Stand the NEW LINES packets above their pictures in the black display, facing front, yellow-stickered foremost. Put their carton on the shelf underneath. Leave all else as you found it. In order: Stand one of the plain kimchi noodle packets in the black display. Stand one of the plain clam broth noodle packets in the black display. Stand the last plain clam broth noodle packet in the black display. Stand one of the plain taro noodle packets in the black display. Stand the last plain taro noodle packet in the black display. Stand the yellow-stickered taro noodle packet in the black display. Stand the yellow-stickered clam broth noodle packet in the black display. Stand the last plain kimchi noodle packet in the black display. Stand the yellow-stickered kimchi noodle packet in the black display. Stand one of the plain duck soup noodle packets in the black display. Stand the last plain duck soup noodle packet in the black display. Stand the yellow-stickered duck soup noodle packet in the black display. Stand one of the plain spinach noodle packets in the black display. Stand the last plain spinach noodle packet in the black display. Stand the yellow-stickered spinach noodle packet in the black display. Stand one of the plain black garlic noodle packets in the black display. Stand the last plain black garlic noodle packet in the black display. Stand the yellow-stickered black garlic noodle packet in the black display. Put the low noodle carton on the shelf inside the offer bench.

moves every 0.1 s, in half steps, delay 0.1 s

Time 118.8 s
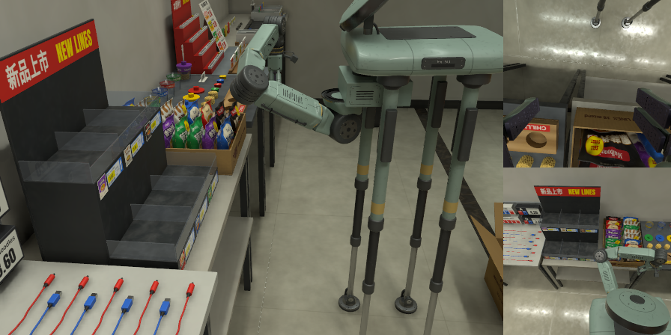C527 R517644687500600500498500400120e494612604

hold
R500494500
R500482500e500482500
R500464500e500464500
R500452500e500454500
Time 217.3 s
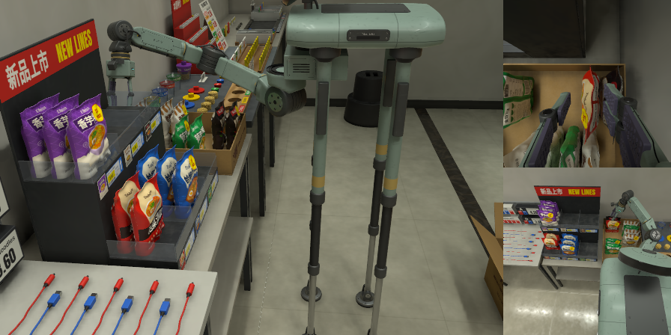C527 R382639643496594466401500512046e457618705

hold
hold
hold
R500500500
R500504500
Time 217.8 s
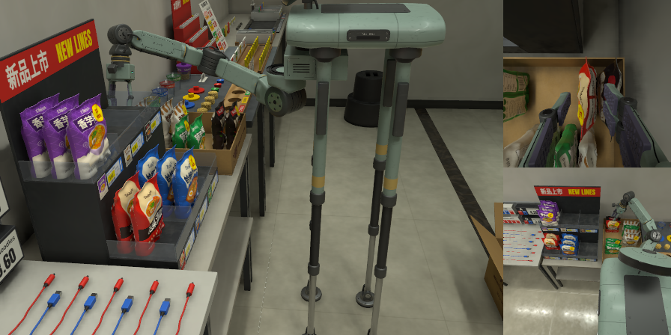C527 R381641645495594466401500512046e457620705

R500522500
R500544500
R500558500
R500562500
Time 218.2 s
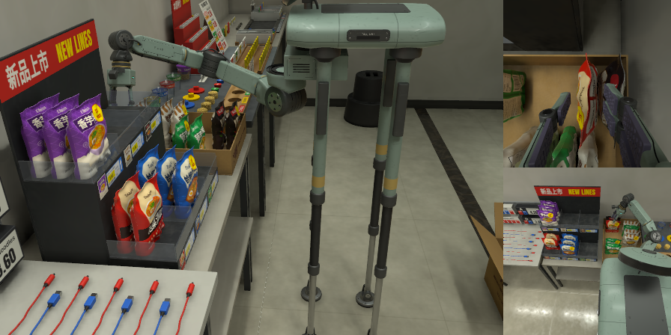C527 R381648645496594466401500512046e457622706

R502554498
R500544498
R500530500
R500514500
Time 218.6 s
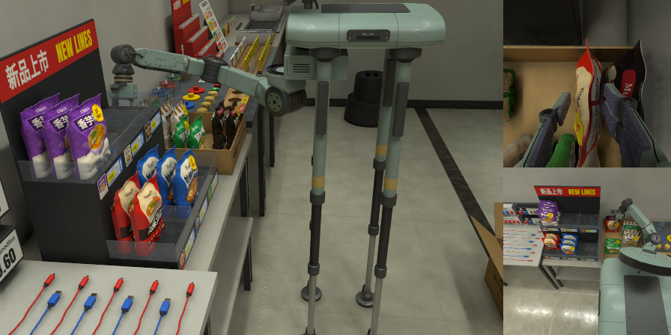C527 R381659645496594466401500512046e458629709

R500504500
R500502500
R500502500500500500490
hold
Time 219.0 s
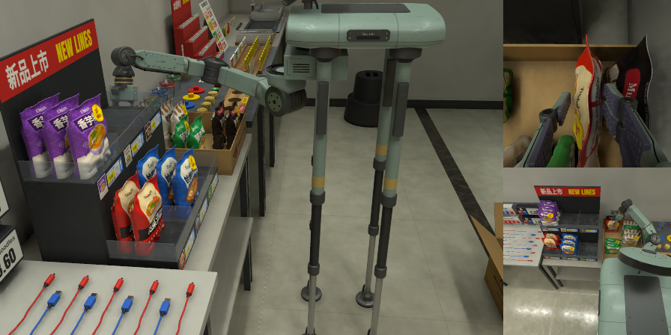C527 R381660645495594466401500512046e458630709

hold
hold
hold
hold
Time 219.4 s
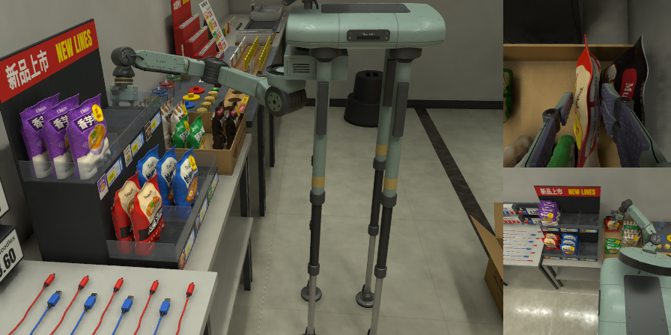C527 R381660645495594466401500512040e459630709

R500500500
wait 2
R500474500
R502446498
R508418497
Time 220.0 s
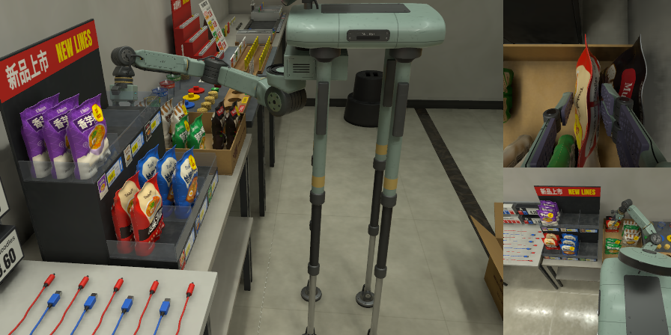C527 R381657645496594466401500512039e458627708

R515402496
R523396493
R533396490
R550402486
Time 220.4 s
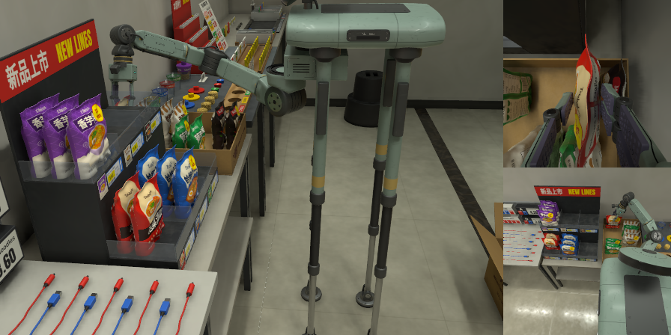C527 R384639644495594466401500512039e458618706

R565416482
R579428477
R588442474
R594454473
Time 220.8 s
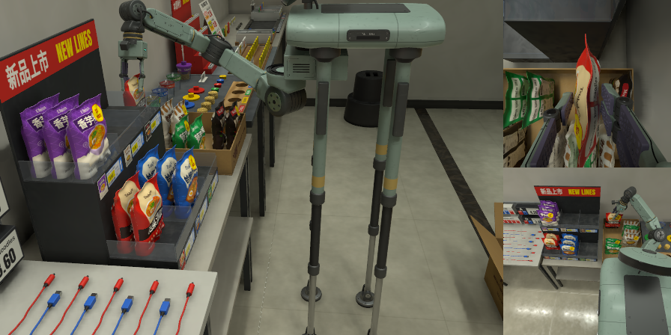C527 R398620640495594467401499513039e463608707

R598464472500498500500
R600470472
R605472468
R601480464498500500500
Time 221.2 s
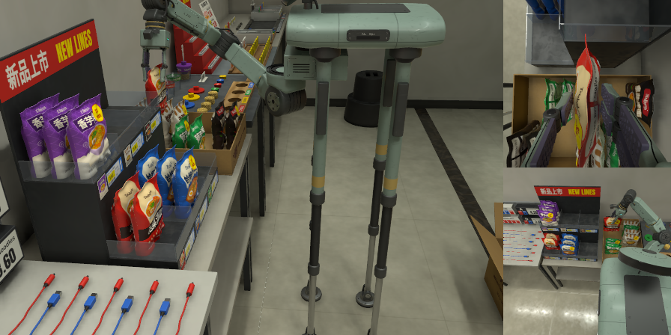C527 R419611633494594467401498512039e471603712

R596486457
R576484435
R555480412
R533478397500500500500e461460437
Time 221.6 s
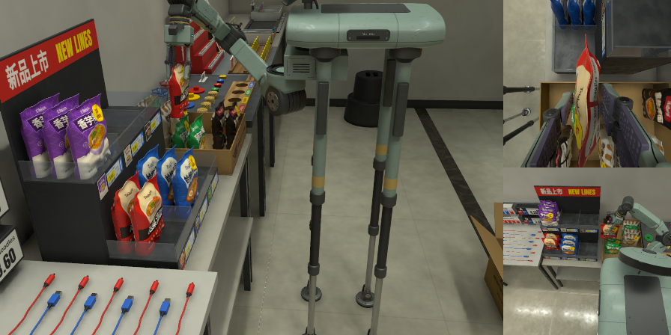C527 R439607623494594466401498512039e475598713

R519474395e441474420
R509474394e430488409
R505474390e432492399
R503478390e440492394
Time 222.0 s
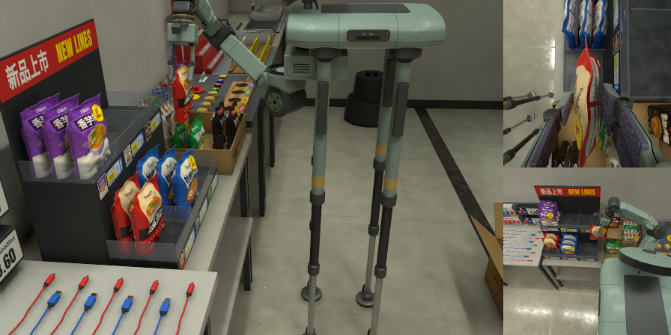C527 R444601600494594467401498512039e464592696

R505482390e449494389
R505490390500500504500e461494392
R503498390e467502393
R503506390498500502500e476502396
